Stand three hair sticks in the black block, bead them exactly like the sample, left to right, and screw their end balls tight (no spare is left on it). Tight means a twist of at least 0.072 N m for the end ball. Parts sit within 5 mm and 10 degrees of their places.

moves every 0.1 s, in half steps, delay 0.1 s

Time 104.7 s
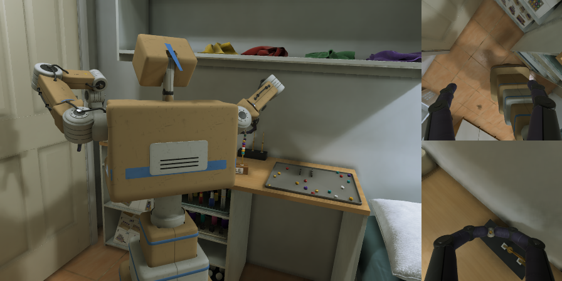C515 R557601670480583553594501534008t500486630i500511630e569525577 L376601562500600500592500540126t500575646i500426647e351524515

Rt500498500i500502500
Rt500496500i500504500
Rt500492501i500510500
Rt500492500i500510500
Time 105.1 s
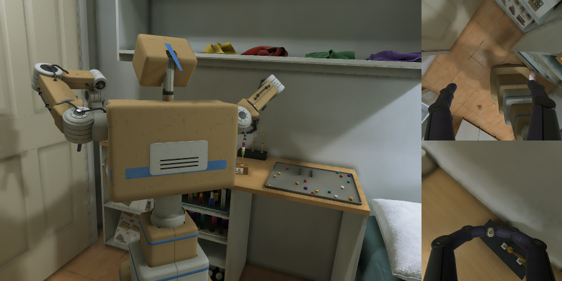C515 R557601670480583553594501534018t500481630i500515631e569525577 L376601562500600500592500540126t500575646i500426647e351524515

R499496496t500497500i500506500
hold
hold
Rt500501500
R500488497
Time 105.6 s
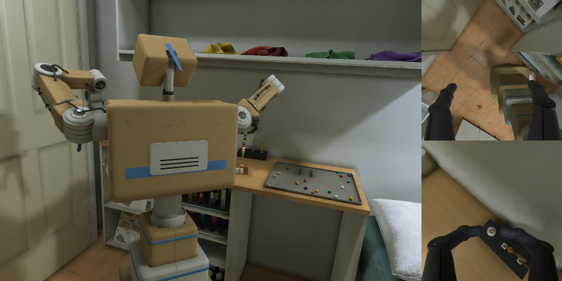C515 R557601670480583553594501534027t500478630i500521631e569525576 L376601562500600500592500540126t500575646i500426647e351524515

R500474497
R505454490500504500500
R513434478500510500500
R531438459499526501500
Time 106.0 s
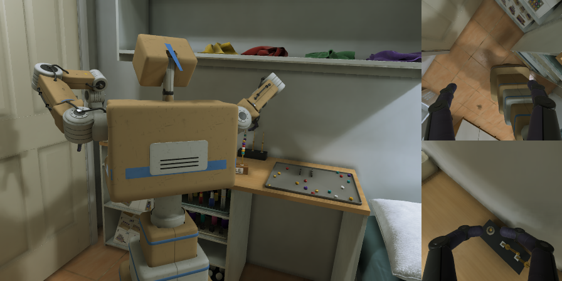C515 R559593668482583553595501531026t500478630i500521631e570520573 L376601562500600500592500540126t500575646i500426647e351524515

R552462438496546501500
R568486423496558501500e536482447
R574498418496562501500e536490450
R571508418494562500500e525494459
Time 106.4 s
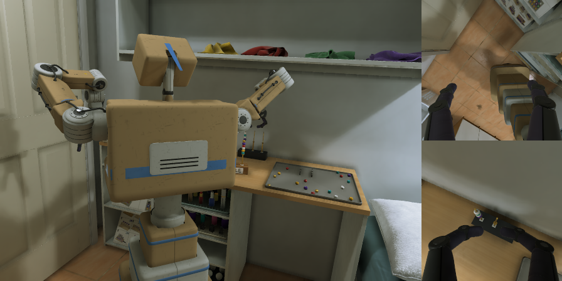C515 R572589654501583555600503494026t500478630i500521631e577516561 L376601561500600500592500540126t500575646i500426647e351524515

R571514418494564500500e516494467
R570524419494564500500
R570536422494566500500
R565548426494564500500
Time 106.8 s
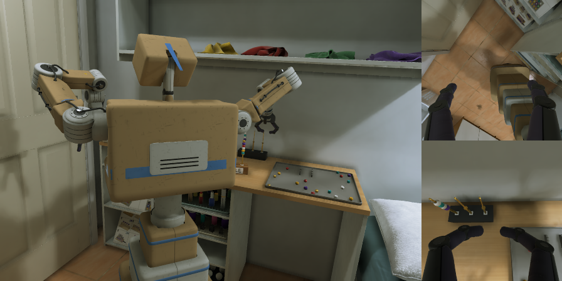C515 R587594638523585547587503451026t500478630i500521631e581516554 L376601561500600500592500540126t500575646i500426647e351524515

R562556429496564501500
R559562431496562501500
R559562434496560501500
R556564437496558501500
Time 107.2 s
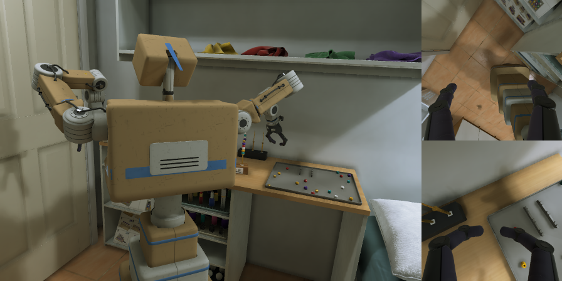C515 R601607624539587530557502418026t500478630i500521631e583520556 L376601562500600500592500540126t500575646i500426647e351524515

R553568437494554500500
R546566446496548498500
R531560462497536500500
R517548477500522500500
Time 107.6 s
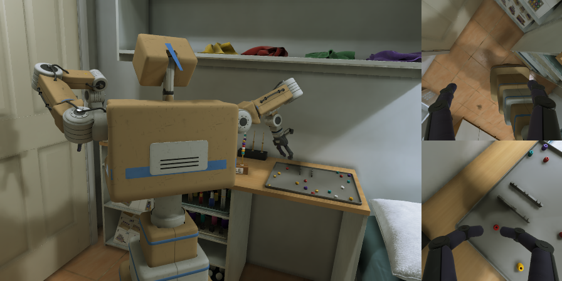C515 R610622613546588512526500404026t500478630i500521631e585529561 L376601562500600500592500540126t500575646i500426647e351524515

R506530489500510500500
R500514494
hold
R497498497
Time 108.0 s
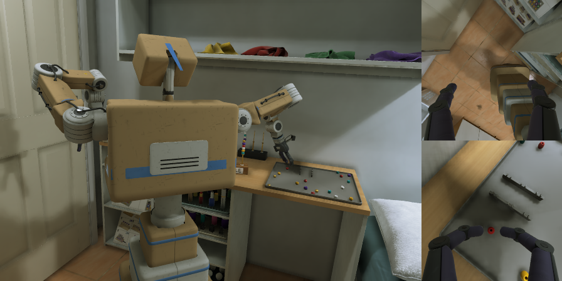C515 R611627612547588510522500402026t500478630i500521631e586533562 L376601562500600500592500540126t500575646i500426647e351524515

hold
R500498497
hold
hold
R497502497
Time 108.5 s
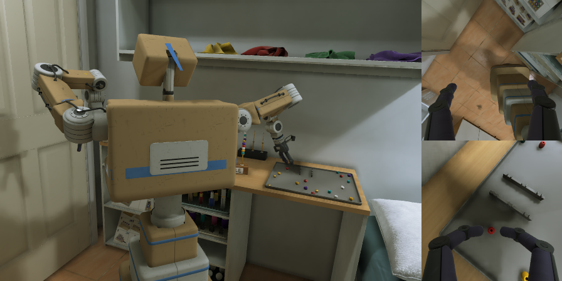C515 R611627612547588510522500402026t500478630i500521631e586533563 L376601562500600500592500540126t500575646i500426647e351524515

R499508499
R500516497
R500518497
R500518497
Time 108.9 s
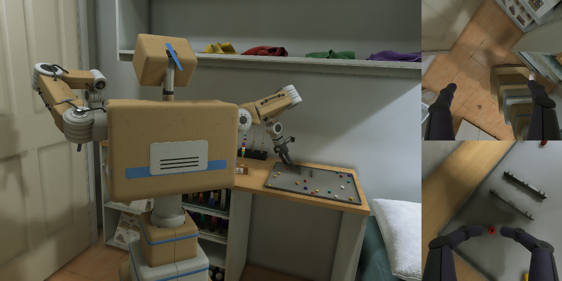C515 R611630612547588510522500402026t500478630i500521631e586535564 L376601562500600500592500540126t500575646i500426647e351524515

R499516496
R499510496
R500502497
hold
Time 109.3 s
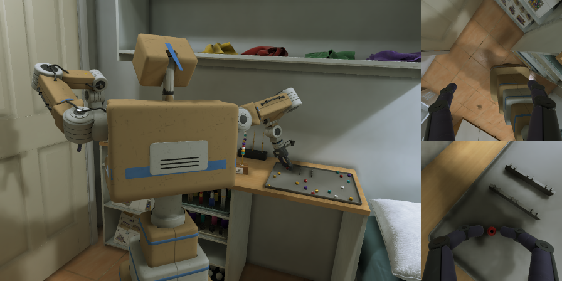C515 R611634612547588510522500402026t500478630i500521631e587538564 L376601562500600500592500540126t500575646i500426647e351524515

hold
Rt500505500i500495500
hold
Ri500495500
Rt500503500i500495500
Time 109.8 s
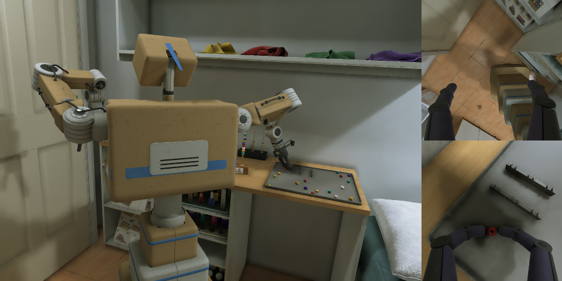C515 R611634612547588510522500402018t500483630i500517631e587538564 L376601562500600500592500540126t500575646i500426647e351524515

Ri500495500
Rt500503500i500495500
Rt500503500i500495500
Rt500500499i500498499
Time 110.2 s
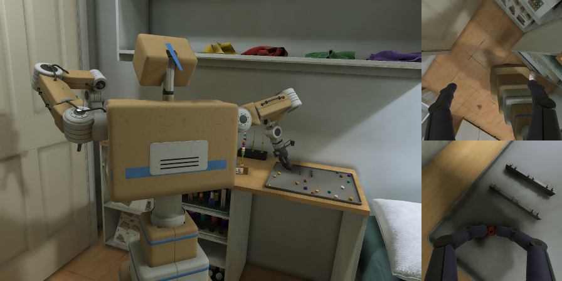C515 R611634612547588510522500402011t500485631i500513631e587538564 L376601562500600500592500540126t500575646i500426647e351524515

Rt500501498i500495497
Rt500503497i500492495
Ri500493496
R499496496t500506498i500493497
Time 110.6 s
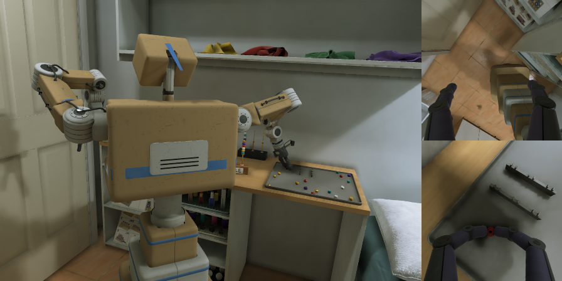C515 R611634613547588510522500402009t500485629i500511630e587538564 L376601562500600500592500540126t500575646i500426647e351524515

hold
hold
hold
R500494497t500503499i500495498
R500490497t500502499i500497498
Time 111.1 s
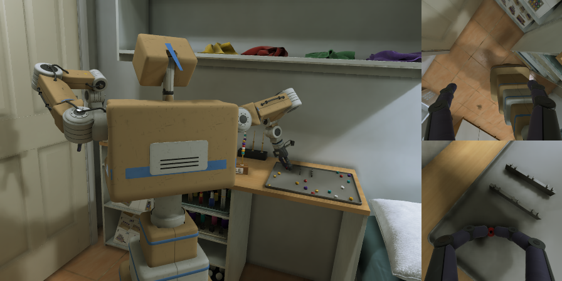C515 R611634612547588510522500402009t500486630i500511630e587538564 L376601562500600500592500540126t500575646i500426647e351524515

R499486496
R499480496
R497470497t500502499
R496460501500496500500
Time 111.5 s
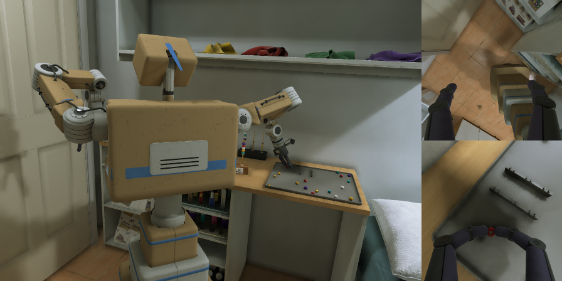C515 R611630612547588510522500402009t500486630i500512630e586535563 L376601562500600500592500540126t500575646i500426647e351524515

R481442517500482500500
R463426533500464500500
R449420545500452500500
R444420555500446500500i500495498
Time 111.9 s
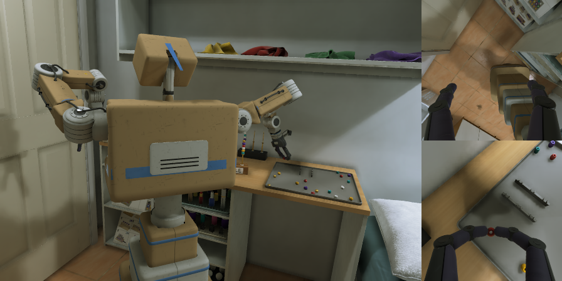C515 R604617619543588521544500410009t500486630i500512630e584525561 L376601562500600500592500540126t500575646i500426647e351524515

R441422558500444500500t500503498
R440424559500442500500t500504498i500494498
R438424560500442500500i500493497
R437426562501442501500t500505497
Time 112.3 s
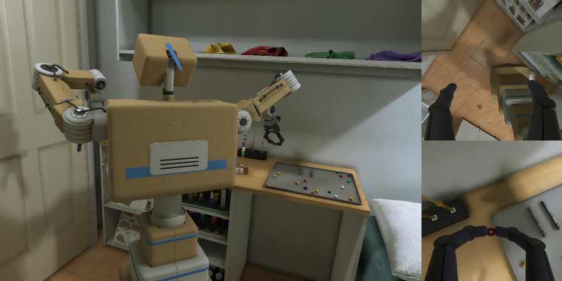C515 R591601633532588536576499435009t500486630i500511631e580517559 L376601562500600500592500540126t500575646i500426647e351524515

R432436565501440501500i500492496
R429450568501438501500
R425462575501438501500
R425476575501442501500
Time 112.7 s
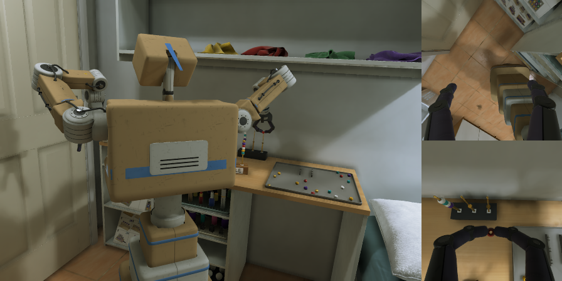C515 R576591648513588546596500474008t500486630i500511631e575514562 L376601562500600500592500540126t500575646i500426647e351524515

R422486575501444501500
R428494569501448501500
R448496549501460501500
R469496528503476500500
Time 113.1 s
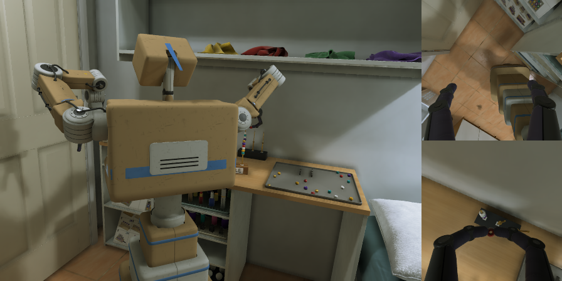C515 R561589662496588547600500510008t500486630i500511631e566515572 L376601562500600500592500540126t500575646i500426647e351524515

R485500513503488500500
R493502504
R497504500
R499504499
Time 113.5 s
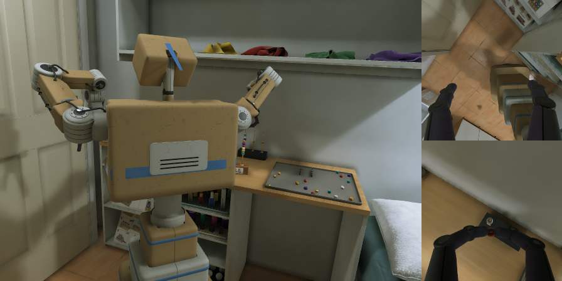C515 R559590665493588547599500515008t500486630i500511631e565516574 L376601562500600500592500540126t500575646i500426647e351524515

hold
hold
hold
R499498501
R495498510500498500500
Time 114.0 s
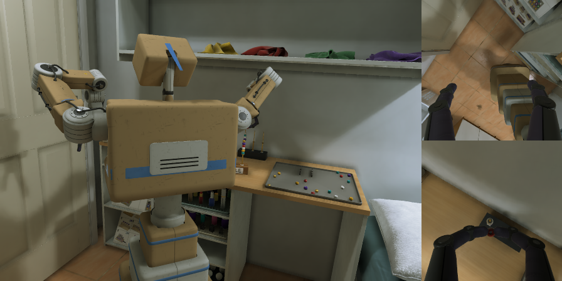C515 R559591665493588548599500515008t500486630i500511631e565517575 L376601562500600500592500540126t500575646i500426647e351524515

R495500518
R495502518500500500500
R494502514
R495502507
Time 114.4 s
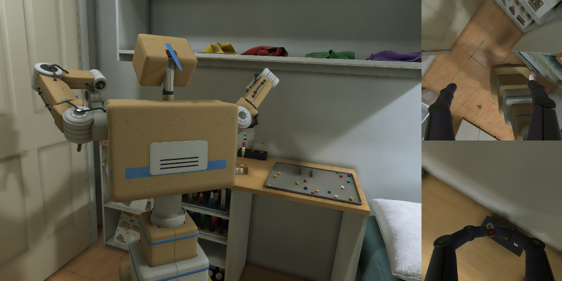C515 R558592669493588547599500516008t500486630i500511631e562519578 L376601562500600500592500540126t500575646i500426647e351524515

R499504501
R499504499
R500506497
R499510496
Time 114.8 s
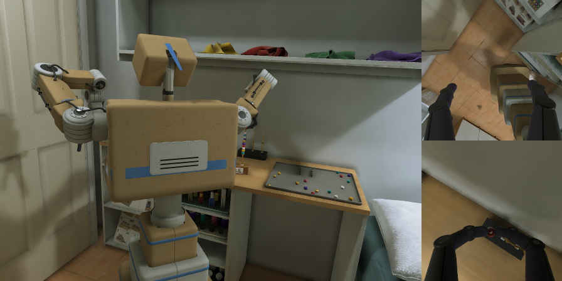C515 R558594670493588547599500515008t500486630i500511631e561520579 L376601562500600500592500540126t500575646i500426647e351524515

R499514496
R498514494
R498510494
R498506494
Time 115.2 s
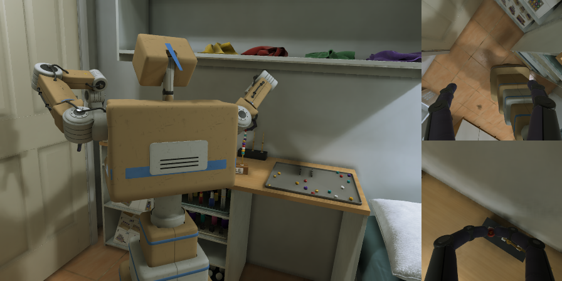C515 R558597670493588547599500515008t500486630i500511631e562521579 L376601562500600500592500540126t500575646i500426647e351524515

R499502496
hold
Rt500504498
Rt500503499i500495498
Rt500502500i500497499
Rt500501500i500499500
Rt500499500i500501500
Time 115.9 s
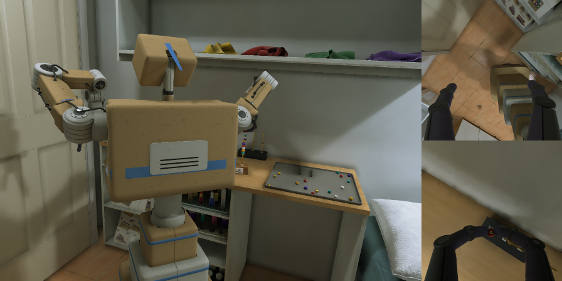C515 R558598670493588547599500515009t500486630i500511631e562521579 L376601562500600500592500540126t500575646i500426647e351524515

Rt500497499i500503499
Rt500495499i500505499
Rt500491501i500510500
Rt500495500i500508500
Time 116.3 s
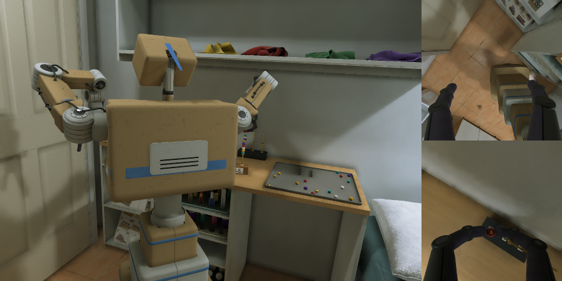C515 R558598670493588547599500515017t500482629i500515630e562521580 L376601562500600500592500540126t500575646i500426647e351524515

Rt500498500i500504500
Ri500501500
hold
R499494496
R499482496
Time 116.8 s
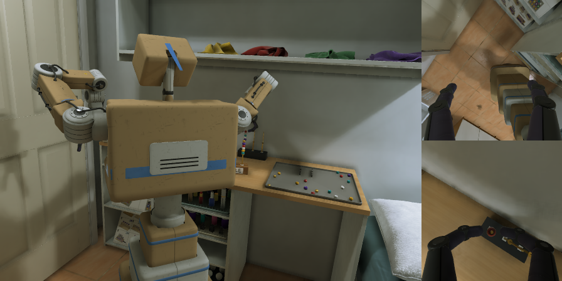C515 R558598670493588547599500515027t500478630i500521630e562521579 L376601562500600500592500540126t500575646i500426647e351524515

R500466492500502500500
R510454472499514501500
R521450449497528503500
R534466421496542504500e534472451
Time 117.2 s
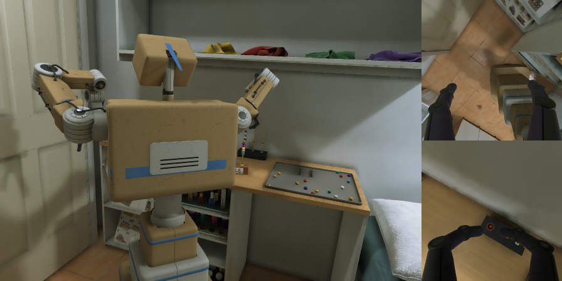C515 R560590665496588547600501506026t500478630i500521630e564516574 L376601562500600500592500540126t500575646i500426647e351524515

R542494406493550504500e543486449
R544512399493556504500
R544520399493558504500
R544528399493560504500
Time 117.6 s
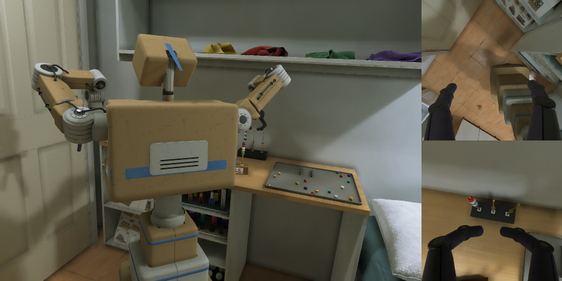C515 R569592645510590543595504468026t500478630i500521630e574514562 L376601562500600500592500540126t500575646i500426647e351524515

R544536402491558505500
R544544402490558504500
R544548405490558504500
R544548405493558504500
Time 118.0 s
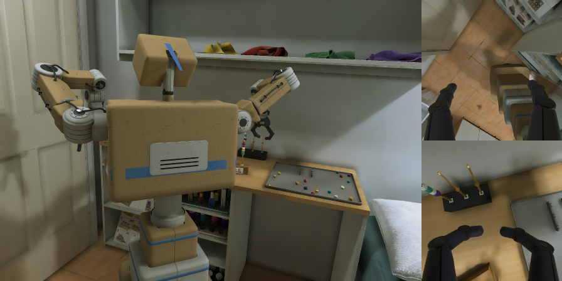C515 R579601625522592531574505433026t500478630i500521630e581517556 L376601562500600500592500540126t500575646i500426647e351524515

R542548406493558504500
R541548405493558504500
R541546407493556504500
R541550410493552504500
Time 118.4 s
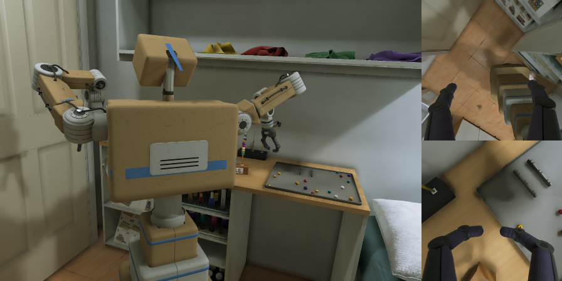C515 R588611606529594517541504409026t500478630i500521630e586521551 L376601562500600500592500540126t500575646i500426647e351524515

R538554413493548504500
R528552435494538502500
R520550453494530502500
R508538476499518501500
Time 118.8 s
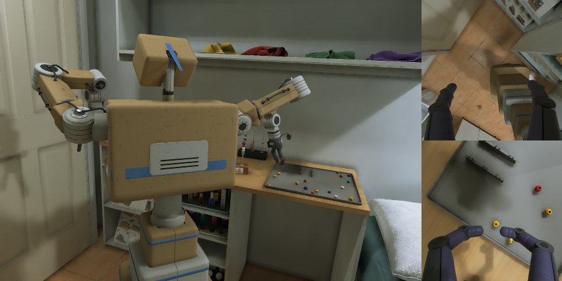C515 R594623592529595504513500401026t500478630i500521630e589525549 L376601561500600500592500540126t500575646i500426647e351524515

R502524490500506500500
R499510496
R499502499
hold
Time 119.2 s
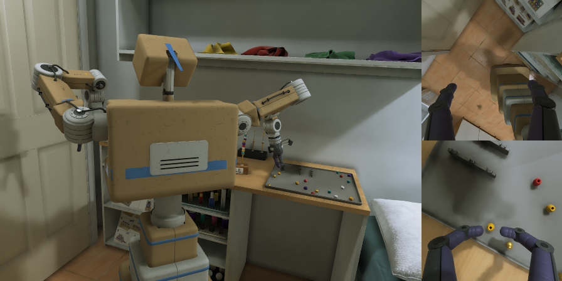C515 R595627591529596503510500400026t500478630i500521630e590527550 L376601562500600500592500540126t500575646i500426647e351524515

hold
hold
R499502499
R499510499
R499516499
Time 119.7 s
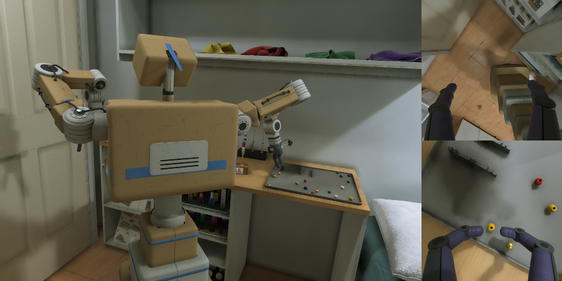C515 R595628591529596503510500401026t500478630i500521630e590528550 L376601562500600500592500540126t500575646i500426647e351524515

R499520499
R499520499
R500516497
R500510497
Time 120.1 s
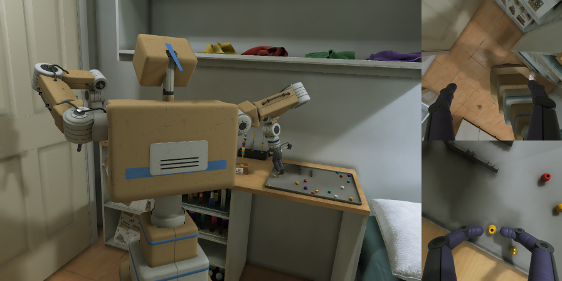C515 R595633592529596503510500400026t500478630i500521630e591531552 L376601562500600500592500540126t500575646i500426647e351524515

hold
R499498499
Rt500505500i500495500
hold
Ri500495500
